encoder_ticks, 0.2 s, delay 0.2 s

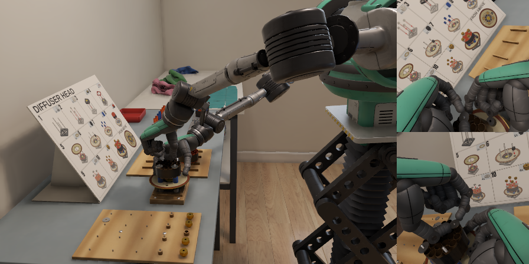R joints 42 26 -66 85 31 -17 85, 527 96 879, 1 86 -51, 100 -1 1, 44, tips 17 6 125, 16 87 126, 6 44 72, -10 41 64, -21 39 58. L joints 98 41 -116 97 61 -37 49, 549 99 913, 0 0 -100, -90 44 0, 5, tips 17 -32 107, 18 -60 108, 7 -44 65, -9 -41 58, -22 -41 53. Torso joints 310. Base. Camera 372 929 1296, 9 -94 -34, -100 -8 -2
2525,2338,1292,3017,2405,1854,3015,44,17,6,125,16,87,126,6,44,72,-10,41,64,-21,39,58,3162,2509,728,3151,2745,1628,2601,5,17,-32,107,18,-60,108,7,-44,65,-9,-41,58,-22,-41,53,310,0,0,2048

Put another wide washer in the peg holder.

2525,2338,1292,3017,2405,1853,3014,44,15,7,125,15,87,126,6,44,72,-10,41,63,-21,39,58,3196,2515,723,3165,2779,1616,2588,0,17,-35,105,19,-55,106,7,-44,64,-10,-42,57,-21,-41,53,310,0,0,2048
